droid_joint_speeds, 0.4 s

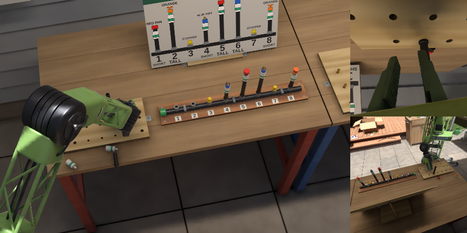R joints 11 47 105 -87 -29 36, 960 -55 60, 51 39 -77, -71 70 -11, 30. Torso joints 641. Base. Camera 92 -615 1736, 47 18 -87, 33 -94 -1

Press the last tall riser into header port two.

[0.00, 0.02, 0.03, 0.03, -0.24, 0.11, 0.72, 0.000, 0.000, 0.000, 0.000]
